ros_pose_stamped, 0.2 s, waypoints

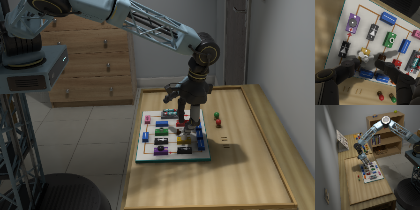R 662 -275 104, -22 12 -97, -26 95 18, 33, tips 0 -29 175, 30 124 158, 0 27 178, -30 124 158. Base. Camera 578 -1379 708, -1 90 -43, 100 -2 -6
pose: {position: {x: 0.6615, y: -0.2746, z: 0.1038}, orientation: {x: 0.140, y: -0.982, z: -0.075, w: 0.104}}
gripper: {position: 0.0329}
thumb: {thumb_x: 0.0000, thumb_y: -0.0291, thumb_z: 0.1755}
index: {index_x: 0.0303, index_y: 0.1237, index_z: 0.1576}
middle: {middle_x: 0.0000, middle_y: 0.0270, middle_z: 0.1778}
ring: {ring_x: -0.0303, ring_y: 0.1238, ring_z: 0.1577}
base: {forward: 0.0000, left: 0.0000, turn_left: 0.000}

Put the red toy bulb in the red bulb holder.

pose: {position: {x: 0.6674, y: -0.2690, z: 0.1116}, orientation: {x: 0.127, y: -0.984, z: -0.075, w: 0.099}}
gripper: {position: 0.0332}
thumb: {thumb_x: 0.0000, thumb_y: -0.0293, thumb_z: 0.1754}
index: {index_x: 0.0303, index_y: 0.1242, index_z: 0.1572}
middle: {middle_x: 0.0000, middle_y: 0.0268, middle_z: 0.1780}
ring: {ring_x: -0.0303, ring_y: 0.1246, ring_z: 0.1568}
base: {forward: -0.0001, left: 0.0000, turn_left: 0.000}
